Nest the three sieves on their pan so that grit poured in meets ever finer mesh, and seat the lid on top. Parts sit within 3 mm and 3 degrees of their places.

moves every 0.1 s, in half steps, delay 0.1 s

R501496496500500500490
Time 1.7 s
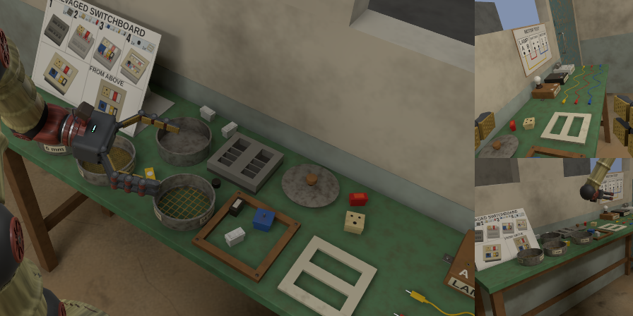C545 R477686432597517483480516403132e425591380

R497502503499496502500
R491510514496490505468
R482524527492482510500
R475534540489474513460
R467540550488468517460
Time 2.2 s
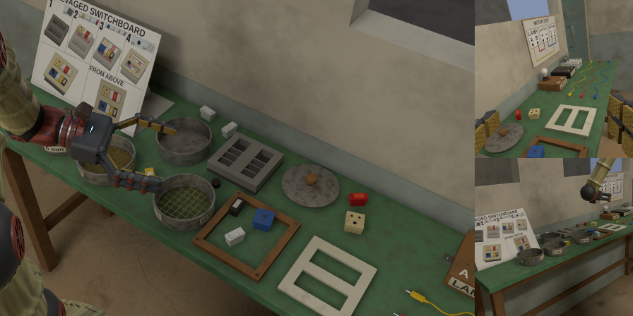C545 R474690438597522493490510401116e423592380

R465544555487464519460
R462546558486462521460
R462546558486460521460
R461544560486460521460
R461544560484462520460
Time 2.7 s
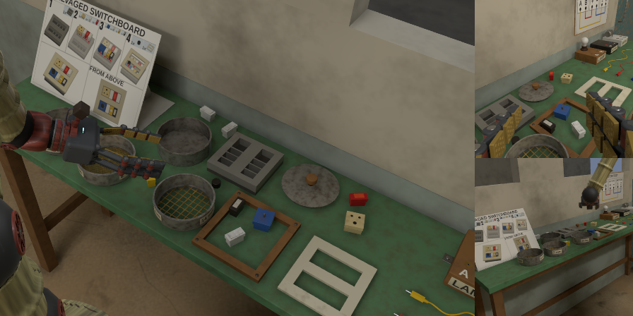C545 R465703453590538519522498402070e421591380

R461544560484462520468
R460544562486460521500
R461542560485460522500
R462542558485460522500
R462544558486462521500
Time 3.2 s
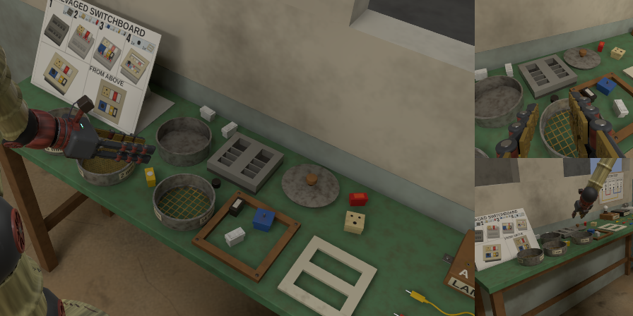C545 R455715469572557540553492416038e422591381

R462546558484462520500
R462546558484460520500
R462548557486460521500
R467550550486462521500
R473550539487466519500
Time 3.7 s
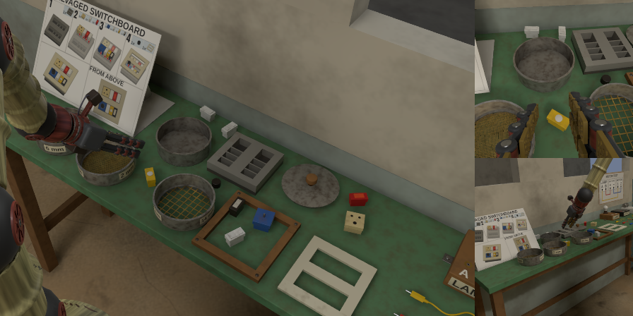C545 R446727483549572550576492436038e424593386

R482542527490472516500
R489534513493480512500
R497520503497488508500
hold
hold
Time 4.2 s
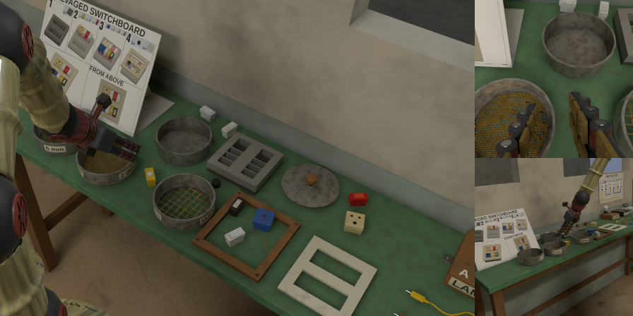C545 R442737489532580551587496451038e428596391

hold
hold
R501498496500498500500
R501502496500498500482
R501518498
R500538500
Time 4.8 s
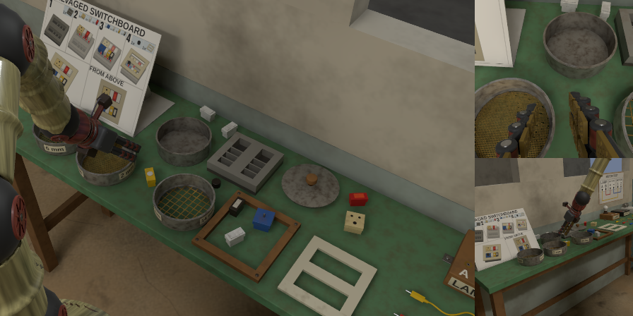C545 R442737489532580552588496452038e428597392

R500558500
R502562501
R501554498
R501538496502500501480
R499518496
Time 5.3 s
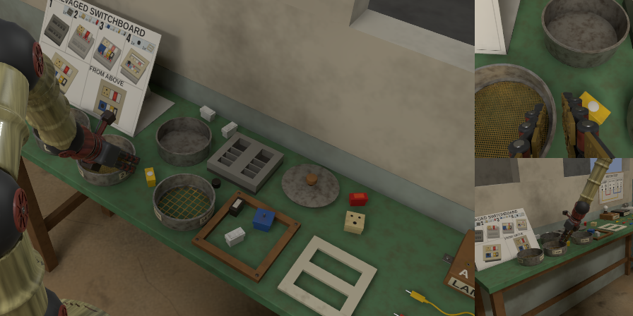C545 R443752489532580551588496452019e428608397

hold
R499496497500498500500
hold
hold
R501492498
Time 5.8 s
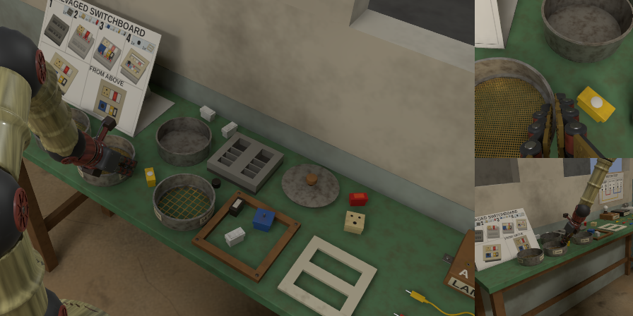C545 R442754489531580552588496453003e428609397

R501474498
R501452498
R499430497
R499422496
R499430496
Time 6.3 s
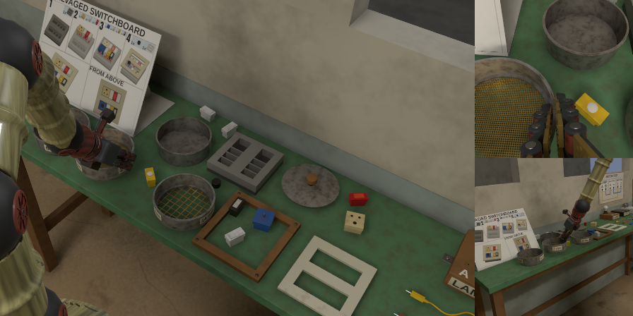C545 R442744489531580552588496453003e428600393

R501450498
R501476498
hold
R501494498
hold
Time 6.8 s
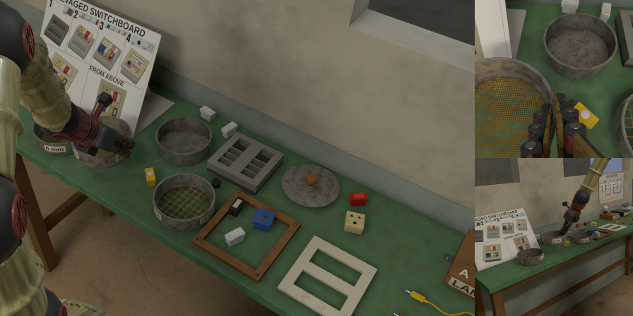C545 R442736489532580551588496453003e428596392

hold
hold
R499494496
R499492496
hold
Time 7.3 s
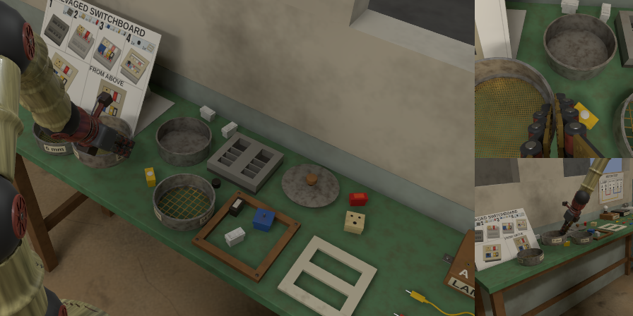C545 R442736489532580552588496453003e428595391

hold
hold
R516490504501504503500
R536482513501508503500
R563472519501514503500
R584470520502518501500
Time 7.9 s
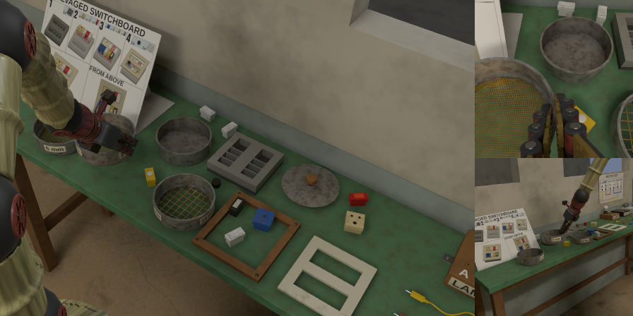C545 R447734491533580550586497450003e431594393

R601476520502520501500
R607486526503522499500
R595498539503522499500
R571506551503520499500
R545508546502514501500
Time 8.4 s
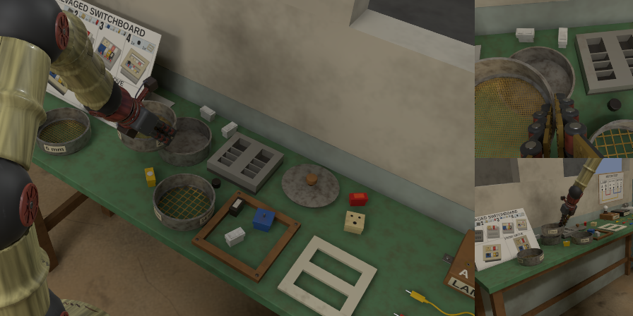C545 R472732499541580544576497435003e439596402

R528504534503508499500
R514496514504504499500
hold
hold
hold
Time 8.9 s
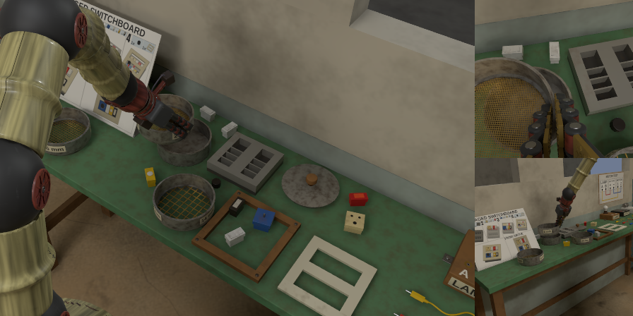C545 R477733505544579542572498430003e441599406

hold
hold
R500496500
R498496499
hold
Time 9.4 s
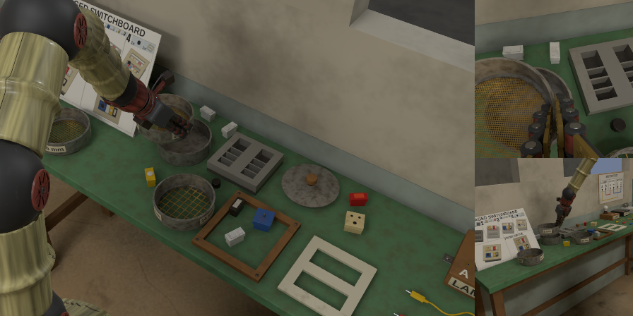C545 R477733506544579542572497430003e441599406

hold
hold
R515500499500500500500
R530506498498500499500
R547514500496500499500
R553516500497500497500
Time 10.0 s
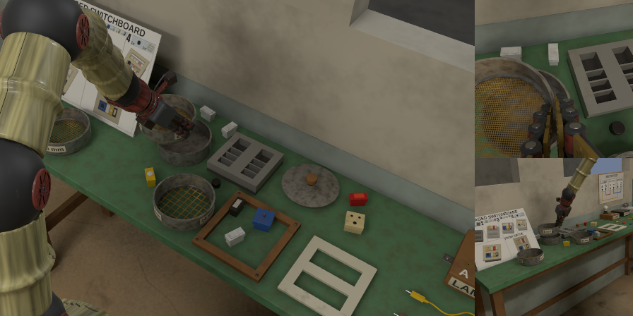C545 R481735506544580541572496430003e444601408

R544512501
R530508498501500498500
R514510497
R504518495
R499520497502500501500
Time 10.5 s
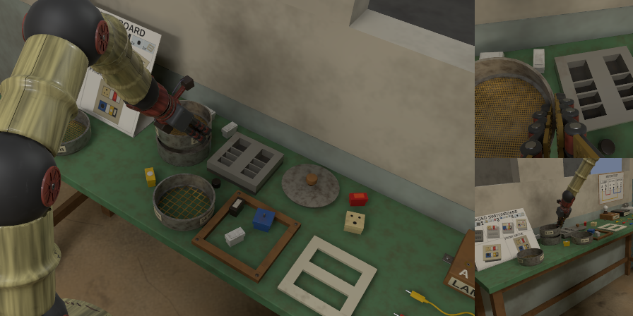C545 R489740507546580540572494430003e447605411

R499518497503500503500
R501514498505500504500
R501514496505500504500
R499506496
hold
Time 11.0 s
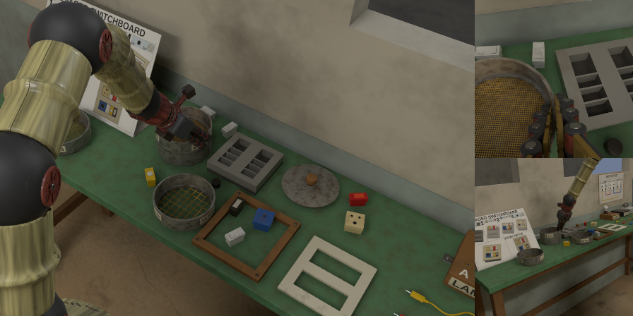C545 R489745507544579542572497430003e448608411

hold
R499502496500500500510
R499502496500500500509
hold
hold
hold
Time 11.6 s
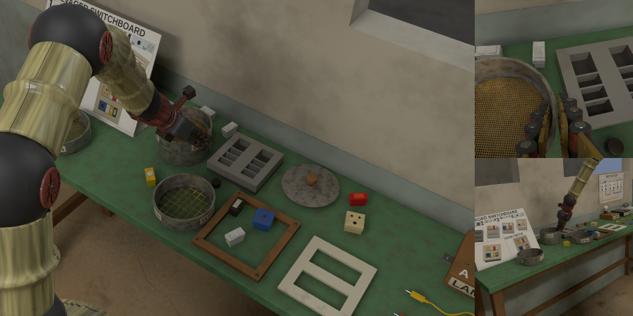C545 R489745507544580542572497430014e448608411

hold
R499490497500500500506
R499472496
R499450497500500500515
R492428497502496501500
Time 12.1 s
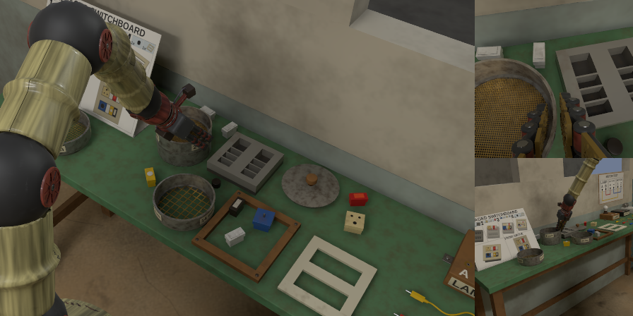C545 R489741507544580542572497430016e447605410

R478420501500494500522
R445432504500490500500
R409452511500484500500
R380476514500482500500
R370490517501482498500
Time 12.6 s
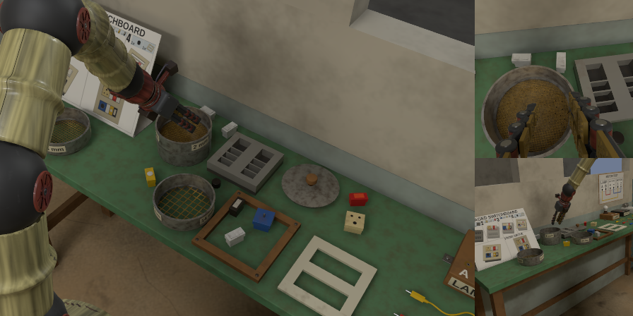C545 R472727509539579547579497438038e440595404

R367502515501480498500
R369508516500480500500
R370510517502480501500
R370514517502480501500
R369516514502480501500
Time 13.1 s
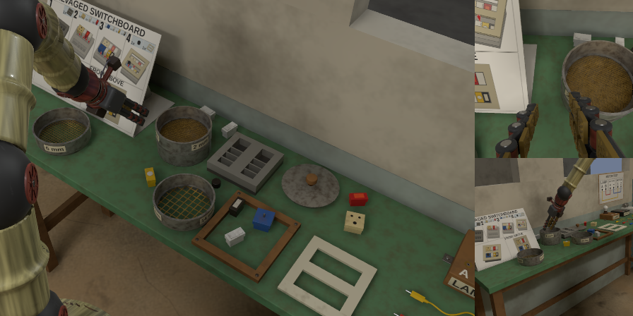C545 R438730514532578553588496452038e426597406

R371520515500480500500
R380526514499482502500
R395530513501482503500
R429532508502486501500
R463532502502490501500
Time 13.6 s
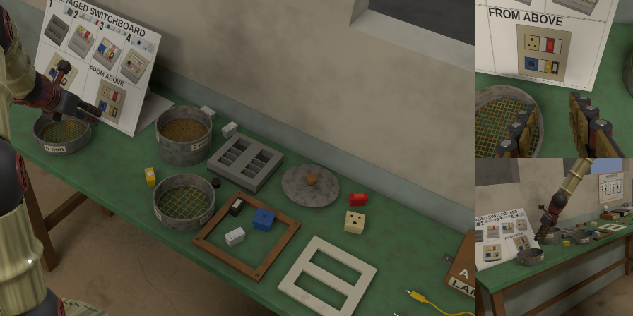C545 R412736518525578557594496465038e415603409

R488520498
hold
hold
hold
hold
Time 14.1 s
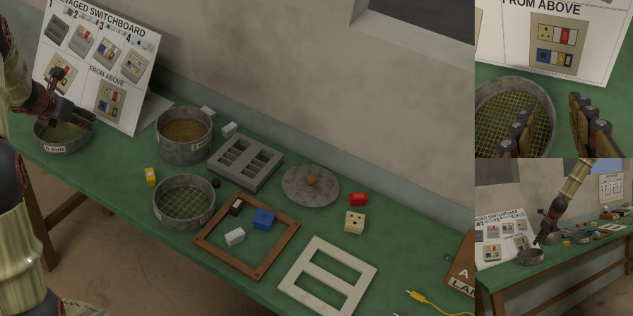C545 R409740518523578558595496468038e413606410

hold
hold
R501494496
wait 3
R501512498500500500482
R502530501
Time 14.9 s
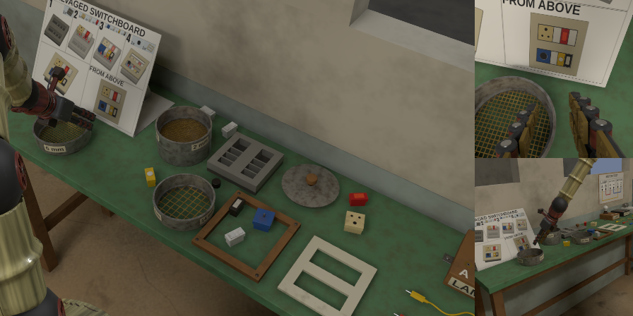C545 R409740518523578558595496468038e413607411

R503548499
R500552500
R501546496
R499532496502500501468
R501514496
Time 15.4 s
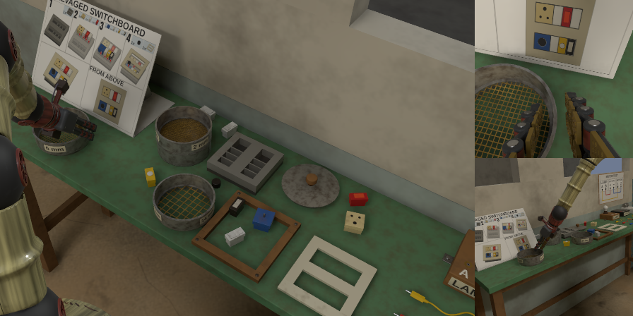C545 R409752519523578558595496468021e412616414

hold
hold
hold
R499496497
R499492497
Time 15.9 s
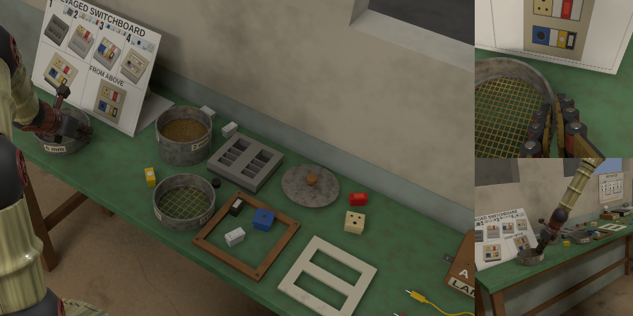C545 R409754518523578558595497468003e412617415

R499476497
R501456498
R501432498
R502422494500500500500
R499426496
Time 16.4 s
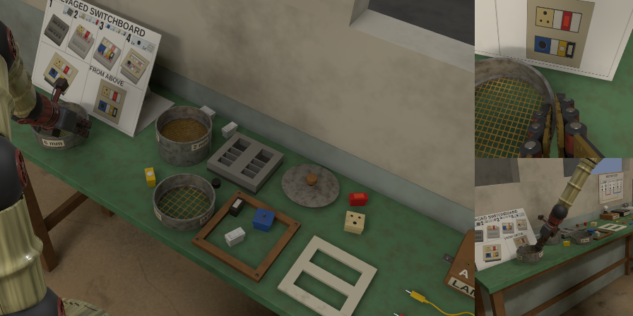C545 R409745519523578558595496468003e413608411

R499446496
R501472498
hold
hold
hold
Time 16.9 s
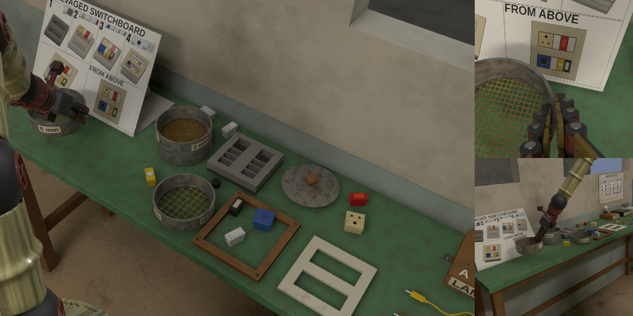C545 R409736519523578558595496468003e414604410

hold
hold
R499494496
R499494496
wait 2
R520488492501504503500
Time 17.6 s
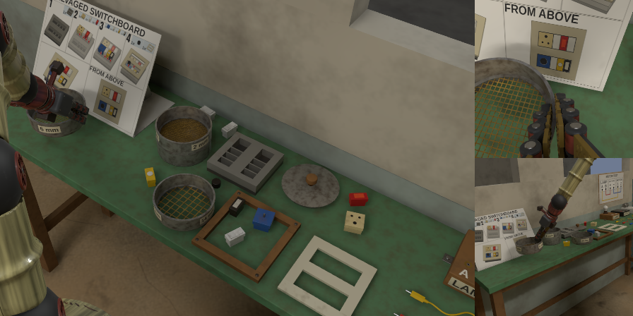C545 R409736518523578558595496468003e414604409

R543478486501508503500
R573464473501512503500
R592456463501518503500
R604448453502522501500
R606446447500524500500
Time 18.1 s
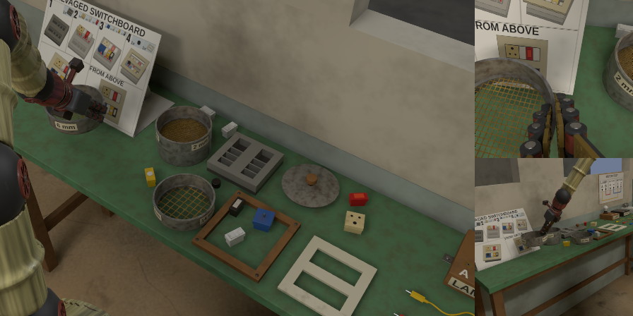C545 R428728512529578556590498457003e422596403

R611450447500524500500
R615458452499524502500
R623474466500522500500
R625488484500522500500
R619508501500522500500
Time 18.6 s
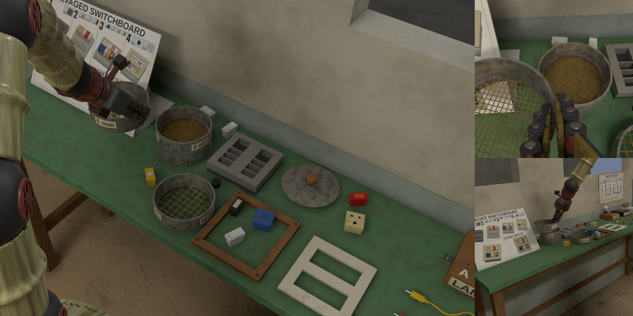C545 R458720502538578549580498440003e433589396

R605516515502520501500
R578518513502516501500
R552510508503510499500
R525502501503506499500
hold
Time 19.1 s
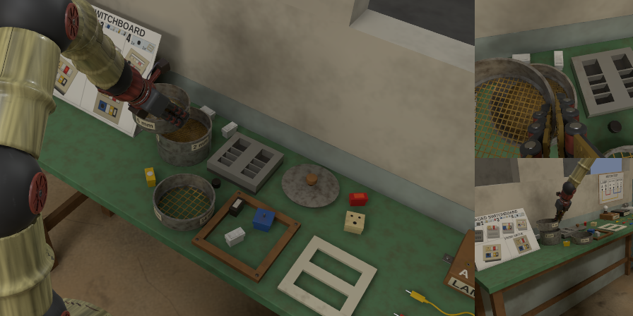C545 R476725505544578544572498431003e440593402

hold
hold
hold
hold
hold
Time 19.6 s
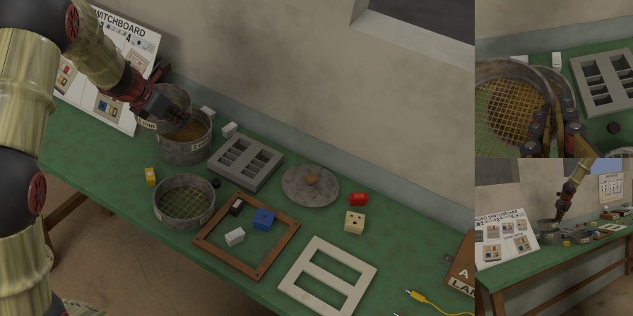C545 R476725506544578544572498431003e440594402

R499496497
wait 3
R516498497500500500500
R532502499499500497500
R551508501
R557508502499500497500
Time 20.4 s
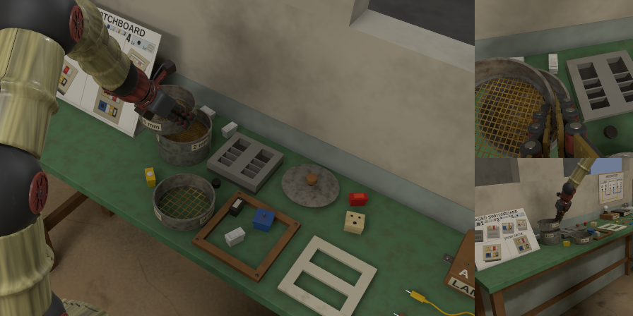C545 R480726506545578543572497431003e441594403

R549508499499500497500
R532504499499500497500
R514510497
R503516497
R499520496504500501500
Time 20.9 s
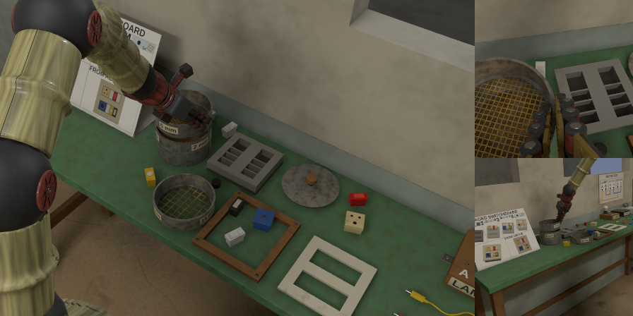C545 R489730507546578542572494431003e446597406

R498516499505500504500
R499514496
R501512496503500503500
R501508496503500503500
hold
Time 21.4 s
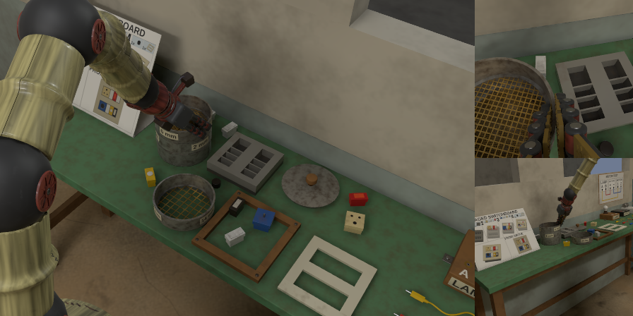C545 R489735507545578544572498430003e447601407

hold
R499500496500500500510
R499500496500500500509
hold
hold
hold
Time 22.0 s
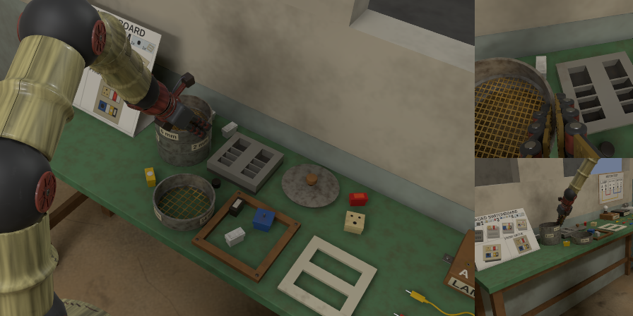C545 R489735507545578544572498431004e447601407

hold
hold
hold
R499490496500500500506
R499472496
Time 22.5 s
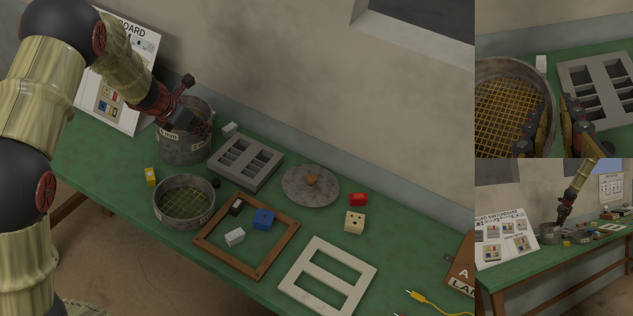C545 R489735507544578543572498431015e447601407

R499450496500500500514
R496434492502502501500
R491436478501504503523
R477450451501510503500
R462470422499516504500
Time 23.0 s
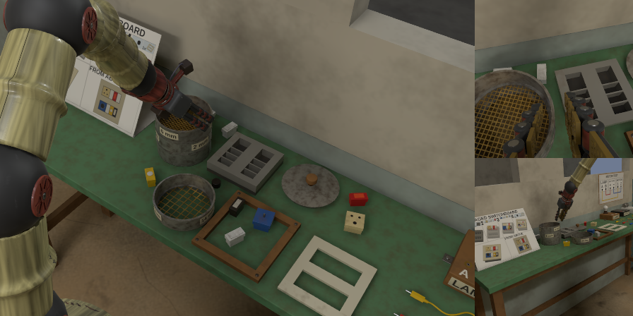C545 R487722502545578543570499428036e445591399

R444502403499520504500
R436530400501520504500
R443566417501520504500
R457584444500520506500
R471580468498516506500
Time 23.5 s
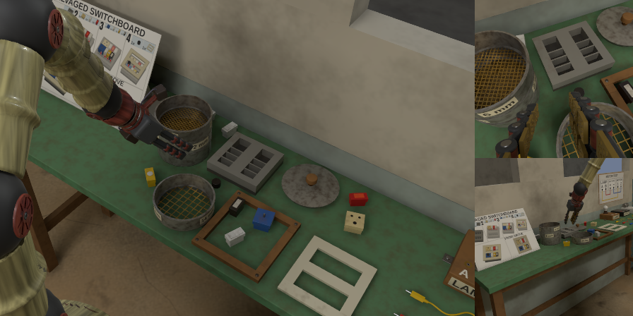C545 R473731482549580535556502417038e437592394

R485558484499510504500
R495526492499506502500
hold
hold
R499496496
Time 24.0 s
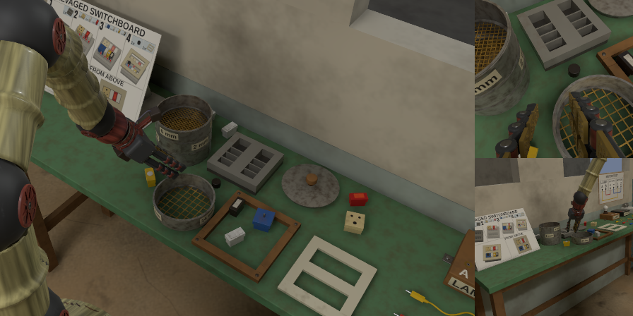C545 R471739480550581532552502415038e436596398

R499500497500500500486
R497514497
R497528497
R497544497
R499548497
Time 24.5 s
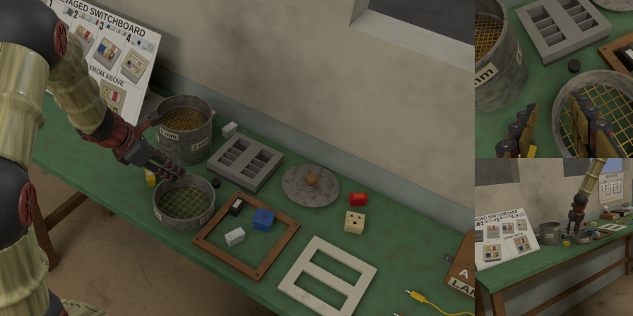C545 R471745480550581532552502414036e436600400

R499544496
R499532497503498499470
R499516497
R499504496502500501500
hold
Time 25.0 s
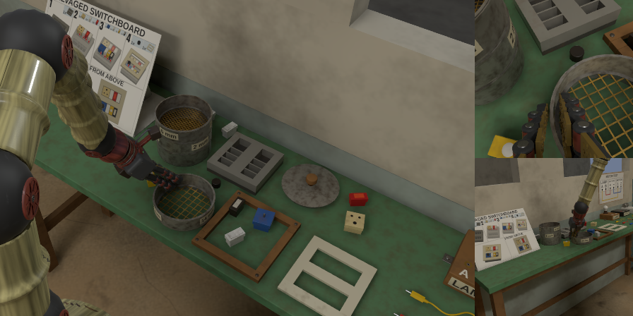C545 R471753480550580532552502415010e436606403

hold
hold
R501492498
R499474497e499490491
R499448497e497474478
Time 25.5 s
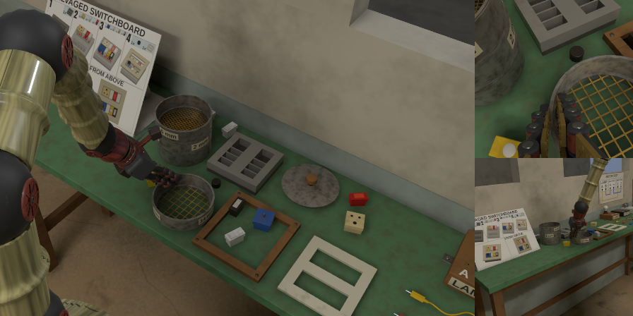C545 R471752480549581533552503415006e436605402

R499414496
R501390496
R501382496
R501388498
R501410498
